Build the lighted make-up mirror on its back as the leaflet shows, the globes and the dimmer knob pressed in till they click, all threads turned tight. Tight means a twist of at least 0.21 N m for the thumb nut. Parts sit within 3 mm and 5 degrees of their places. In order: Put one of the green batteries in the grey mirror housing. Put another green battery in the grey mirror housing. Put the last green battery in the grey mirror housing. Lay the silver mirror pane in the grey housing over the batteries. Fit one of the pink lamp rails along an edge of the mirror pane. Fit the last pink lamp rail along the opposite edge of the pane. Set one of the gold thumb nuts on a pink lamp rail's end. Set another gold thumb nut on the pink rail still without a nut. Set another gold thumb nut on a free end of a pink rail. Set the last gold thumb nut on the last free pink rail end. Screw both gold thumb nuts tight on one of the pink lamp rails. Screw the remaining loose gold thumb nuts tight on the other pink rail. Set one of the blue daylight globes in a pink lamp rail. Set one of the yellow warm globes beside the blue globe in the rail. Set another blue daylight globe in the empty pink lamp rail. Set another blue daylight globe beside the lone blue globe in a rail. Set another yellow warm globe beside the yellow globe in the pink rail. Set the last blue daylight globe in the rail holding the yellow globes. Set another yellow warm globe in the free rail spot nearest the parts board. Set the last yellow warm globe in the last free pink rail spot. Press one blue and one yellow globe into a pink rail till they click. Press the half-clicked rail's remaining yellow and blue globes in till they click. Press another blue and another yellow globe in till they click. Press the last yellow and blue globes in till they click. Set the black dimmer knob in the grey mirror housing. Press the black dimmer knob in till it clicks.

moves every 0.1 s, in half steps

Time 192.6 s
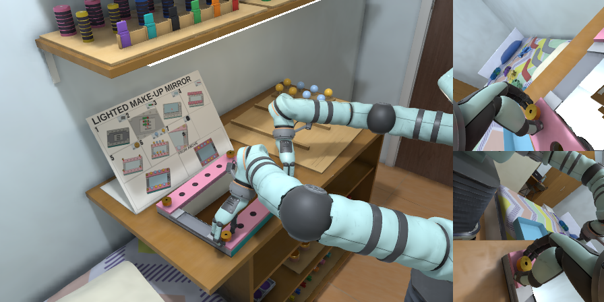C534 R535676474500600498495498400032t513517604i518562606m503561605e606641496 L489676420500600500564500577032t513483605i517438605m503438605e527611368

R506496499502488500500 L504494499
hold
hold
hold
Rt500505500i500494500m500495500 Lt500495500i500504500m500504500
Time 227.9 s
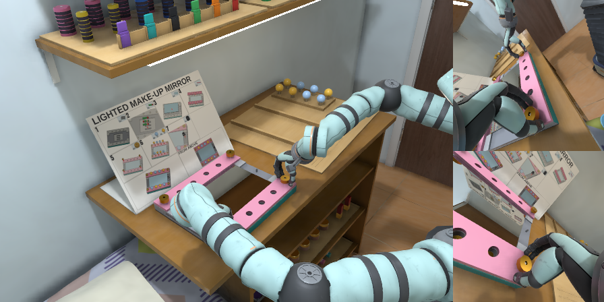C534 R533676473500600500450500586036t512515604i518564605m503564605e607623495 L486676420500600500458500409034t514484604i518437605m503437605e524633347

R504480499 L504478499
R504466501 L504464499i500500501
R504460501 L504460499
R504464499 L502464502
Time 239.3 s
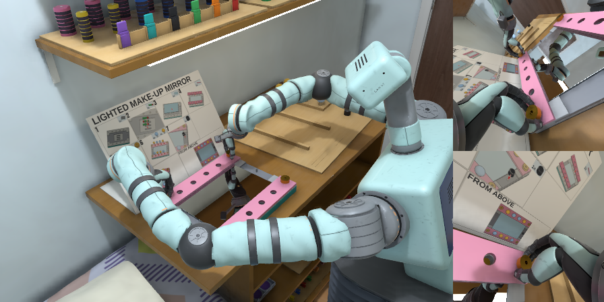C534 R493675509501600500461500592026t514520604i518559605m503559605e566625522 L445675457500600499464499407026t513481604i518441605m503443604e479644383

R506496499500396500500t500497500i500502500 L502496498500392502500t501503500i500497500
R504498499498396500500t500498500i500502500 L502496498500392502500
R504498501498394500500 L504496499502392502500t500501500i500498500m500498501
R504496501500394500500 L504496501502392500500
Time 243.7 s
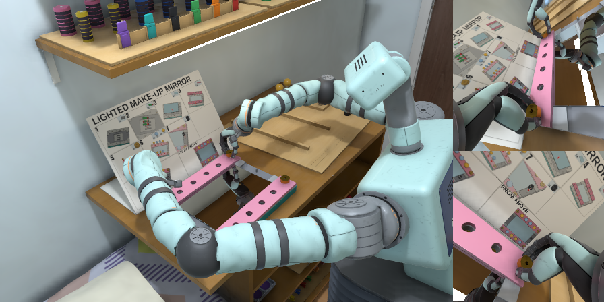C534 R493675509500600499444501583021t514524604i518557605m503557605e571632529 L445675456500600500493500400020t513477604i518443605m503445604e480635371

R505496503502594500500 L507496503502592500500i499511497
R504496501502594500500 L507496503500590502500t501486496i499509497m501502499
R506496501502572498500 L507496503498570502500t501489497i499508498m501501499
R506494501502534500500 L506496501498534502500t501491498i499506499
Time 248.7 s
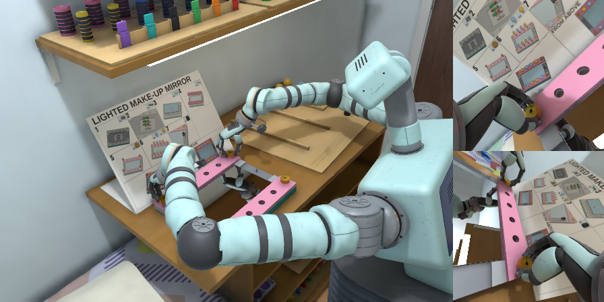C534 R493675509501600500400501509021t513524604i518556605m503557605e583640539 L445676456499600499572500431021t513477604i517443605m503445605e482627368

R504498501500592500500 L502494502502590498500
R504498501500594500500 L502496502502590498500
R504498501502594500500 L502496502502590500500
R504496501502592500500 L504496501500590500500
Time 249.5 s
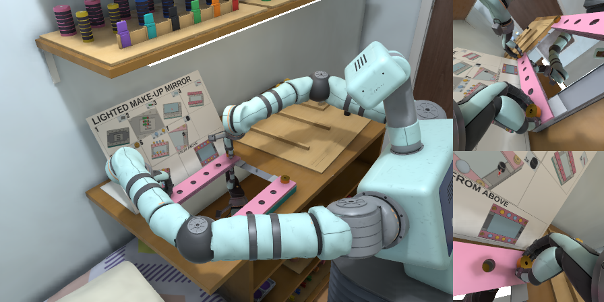C534 R493675509501600499493501600021t514523604i518556605m504556605e563623517 L445676456500600501445501416021t513477604i518443605m503444605e479638384

R506496501500534500500 L506494501500532502500
Rt500511497i499492498m500495498 Le501510520
Rt500513496i499491497m500494498 L506494501498500500500m501503499
Rt500514496
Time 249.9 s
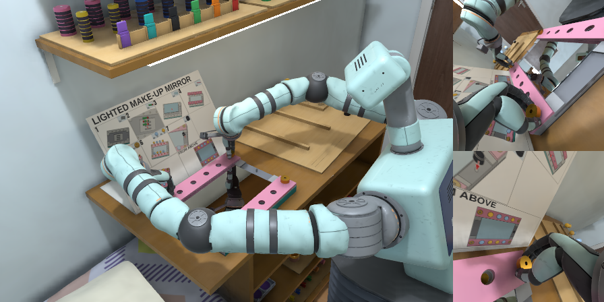C534 R493675509500600499508501600021t513522604i518556605m504556605e561622513 L445676456500600501434501425021t513477604i518443605m503445605e479640389

hold
R506496499500498500500t500507498i499495499m500497499 L506494501500498500500t500492498i500506499m500502499
R506496499500494500500t500499500i500500501m500500501 L506494499500494500500t500499500i500499500m499500500
R506496499500472500500i500501500m500501500 L504496499498472500500t500501500m499499500e500516482
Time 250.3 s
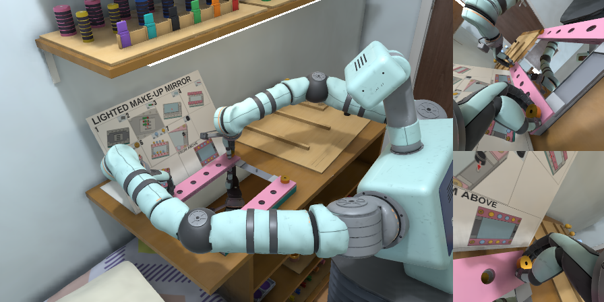C534 R493675509500600500507500600022t513522604i518556605m504556605e561622513 L445676456501600501434501424021t512478604i518443605m504445604e479640389

R506498499500436500500t500498500i500501500m500502500 L504496499498436500500t500501500i500498500m500498500
R506498499500412500500t499498500i500502499m500502499 L504496499500412502500t501502500i500498500m500497500
R506496499500402500500t500497500i500502500m500503500 L504494499500402502500t501502500i500497500m500496500
R504496499498398500500i500502500m500503500 L504496499500400500500t501503500i500497500
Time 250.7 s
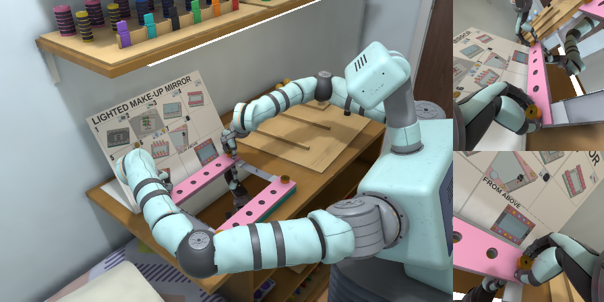C534 R493675509501600500448500585028t513519604i518560605m504559605e570629527 L445675456500600499490499400027t512481605i518440605m503442605e480639372

R504498501498396500500t500498500i500502500 L504498499502400500500i500499500
R504498501498396500500 L504496499502400502500m500499500
R504498501498398500500i500500499 L502496500500400500500m500499501
R502498502498398502500i500499500 L502496500500398500500i500499500
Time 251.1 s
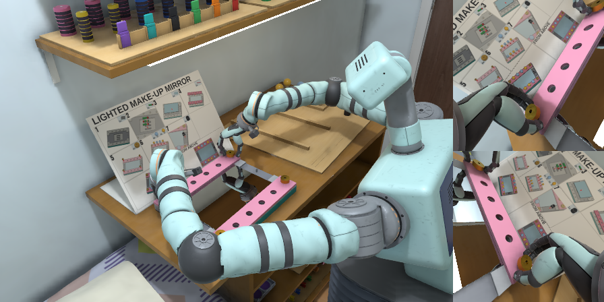C534 R494675509501600500403501523031t514518604i518561605m504561606e582640538 L446676456500600499562499422031t513483605i518439605m503440605e481633367

R502498502498396500500 L502496500500396500500i500499500
R502498502500396500500 L502496500500398502500m500499500
R502498500500398500500t499500500i500501500 L502496500500398502500
R504496499498398500500i499501500 L502496500498398500500
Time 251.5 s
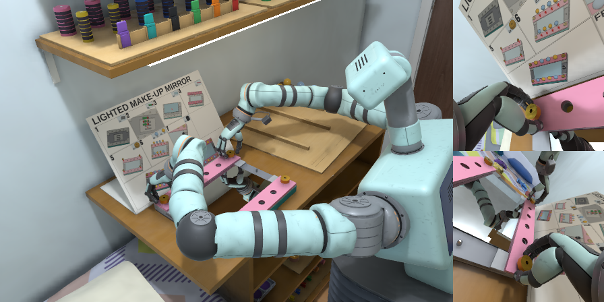C534 R494676509501600501415501447031t513518604i518561605m504561606e582647538 L446676456500600501599500489032t513483605i518438605m503438605e480629378

R504496501498396500500 L504496499498398500500e500466598
R502496500500402502500t500499500 L504496501498406500500
R503496497500418502500 L504494499498420500500
R503496497502428500500 L504496499498428500500e516472578
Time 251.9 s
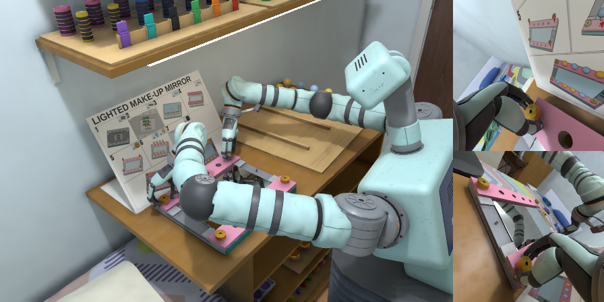C534 R494675509500600499472499404032t513517604i517562605m504561606e569644526 L446676456500600500583500556032t513483605i518438605m503438605e481622396

R504496499502446500500 L504494499498446500500e519464567
R506496499502476500500 L504492499500476500500
hold
hold
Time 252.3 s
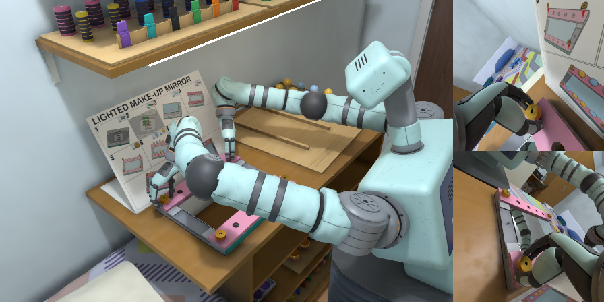C534 R493675509500600499496499400032t513517604i517562605m504561606e562639517 L446675456500600500567500574032t513483605i518438605m503438605e484617403

hold
Rt500504500i500495500m500494499 Lt500494500i500505500m500505500
hold
Rt500504500i500495500m500495500 Li500505500m500505500
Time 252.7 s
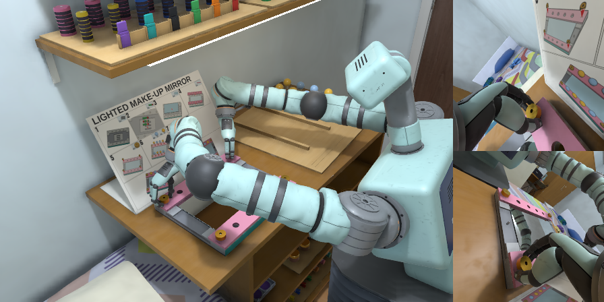C534 R493675509500600500496500400025t513520604i517558605m504557605e562639517 L446676456500600500567500574025t513479605i518442606m503442605e484617403

Rt500504500m499500500 Lt500497499m500501499
Rt500502500m500499500 L502496500t500491498i500506499m501502499
Rt500508498i500494498m500497498 Lt501485495i499509497m501503498
Rt501514496i500490497m500494498 Lt501484495i499510497m500504499
Ri500490497 Lt502484495i499511497m500504499
R507498496500520500500t501514496i500489497m500494498 L502496500500518500500i500511497
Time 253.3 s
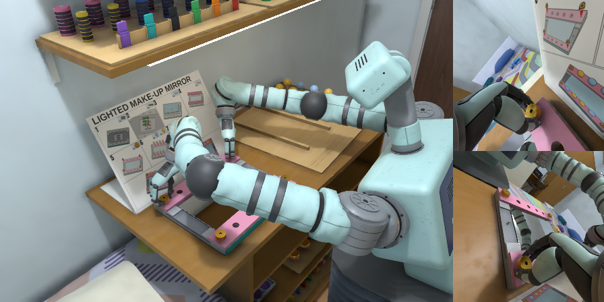C534 R493675509500600500494500400021t513522604i518556605m503556605e562639517 L446676456500600500569500572021t512477604i517443605m503444604e484617403

R507498496500554500500m500494498e545550564 L502496498500554500500
R506496499500580502500 L503496497500578500500
R504496499500590502500 L502496498500586500500
R504496499498590500500 L502496500500588502500
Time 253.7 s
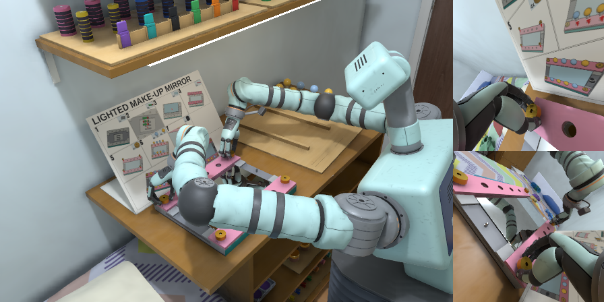C534 R493675509500600501445501416021t511522604i519555605m503556605e575649532 L446676456500600499595500530020t513477604i518443605m503445604e481621389

R504496501498592500500 L502496500502590502500
R504496501500592500500 L502496500502590500500
R504496499500592502500 L502496500500590500500e507514439
R504498501498592502500t505513497m501493498e508484508 L502496500500590500500
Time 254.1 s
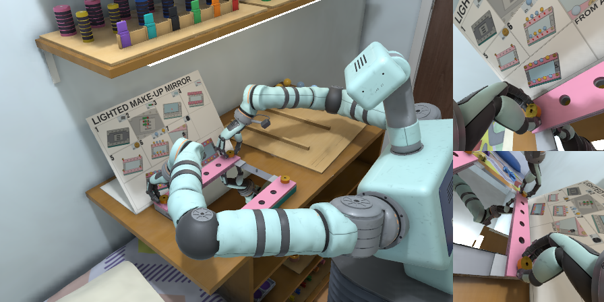C534 R493676509501600501402501480021t511523604i519555605m503557605e583647539 L445676456499600499589500455020t513477604i518443605m503445604e481626373

R504498501498590500500 L502496502502588500500
R502496502500592500500 L502496502502588498500
R502498502500592500500 L502496502502590498500
R504498501500592500500 L502496502502590500500
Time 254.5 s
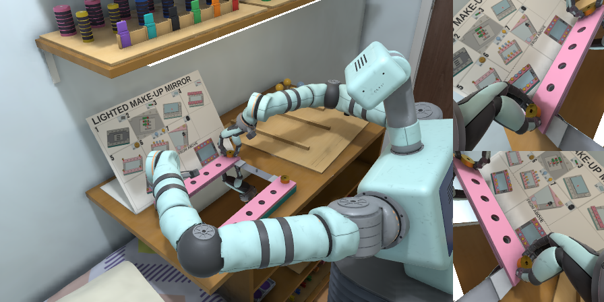C534 R493676509500600499412501547021t513524604i519556605m504557605e580640537 L445676456501600500541500409020t513477604i518443605m503445604e482629366

R504496501502592500500 L504496501500590502500
R504496501502592500500 L504496501500590502500
R504498501502592500500e447454436 L504496501500590500500
R504498501502592500500 L505494503500590500500
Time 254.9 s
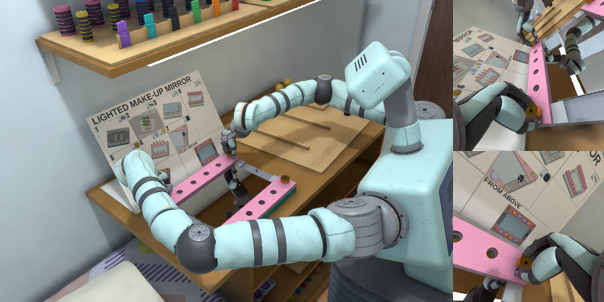C534 R493676509500600499463501593020t515523604i519556605m504556605e569631527 L445676456500600500473500404020t513477604i518443605m503445605e480636373

R504496501502592500500 L507494503500590502500
R504496501502574500500 L507496503500572502500
R504496501500538500500 L506496501500536500500
R506496501500510500500t500514496i498489497
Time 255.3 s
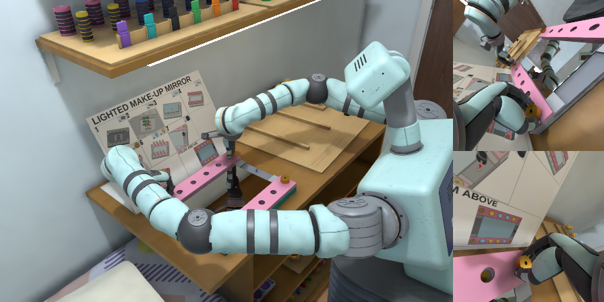C534 R493676509500600499505501600020t515523604i519556605m504555605e561624514 L445676456501600502437502423020t513477604i518443605m503445604e479638388

hold
R504496499
hold
hold
R506496499500496500500t500508498i499494498m500497499 L506494501498496502500t501491498i500506498m500502499
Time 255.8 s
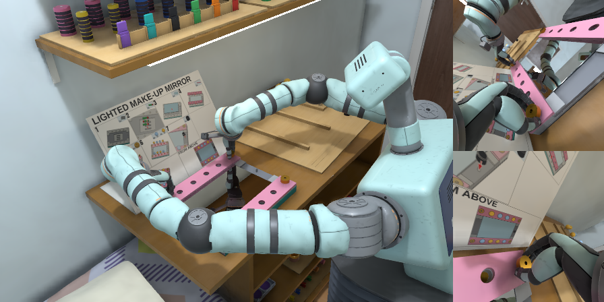C534 R493676509500600500506500600021t515523604i518556605m504555605e561624514 L445676456501600501436501423020t513477604i518443605m503445604e479638388

R506496499500486500500t500501500i500499500m500499500 L506496501498486502500t500499500i500501500m500501500e499514496
R506498499500454500500t500499500i500501500m500501500 L506496499498454500500t500501500i500499500m500499500
R506498499500422500500t500498500i500501500m500502500 L504494499498422500500t500501500i500498500m500498500
R504496499498404500500t499498500i500502500m500502500 L504494499500406500500t501501500i500497500m500497500
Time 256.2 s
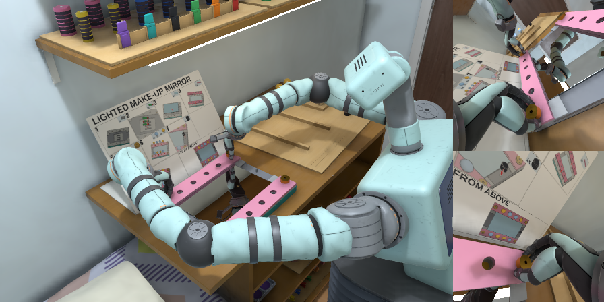C534 R493676509501600500473500596024t515521604i518559606m503557605e566628522 L445676456500600500465500406024t511480604i518442605m503444605e479639378

R502496500498398500500t499497500i500501500m500503500 L503496497500400500500t501502500i500497500m500497500
R504496499500398502500i500502500m500503500 L503498497500400502500i500497500m500497500
R504498499500398502500t500498500 L504496499502402502500t501502500i500499500
R504498501498398500500 L504496501502402500500t500502500m500498500
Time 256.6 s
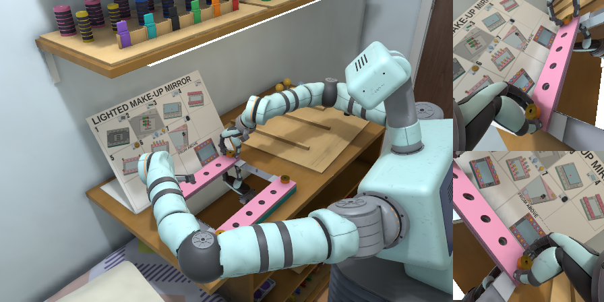C534 R493676509501600500413500549030t515518604i518561606m503560605e578639536 L445676456500600500540500408029t512481604i518439605m503440605e482633366

R504496501498398500500t500499500 L502496500500400500500
R502496502498398500500t499499500m500501500 L502496500500398500500
R502498502500398500500 L502496500500398500500t500501500m500499501
R504498501500398500500 L502496500500398502500
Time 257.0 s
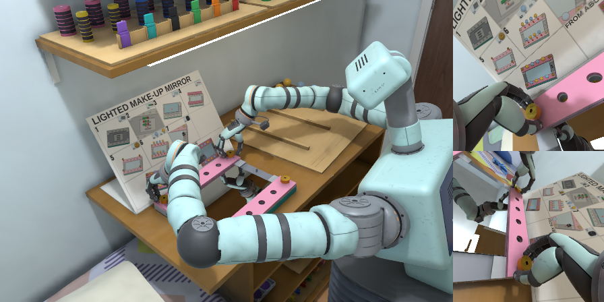C534 R494676509501600501404501473031t514518604i518561606m503561605e583647539 L446676456501600500592499462031t512482604i518439605m503439605e480629372

R504498501498396500500 L504496501498398502500
R502498502498396502500t499500500 L504496501498400500500e497478593
R502496500500398502500 L504496499498402500500
R503494497500404502500 L504494499498406500500
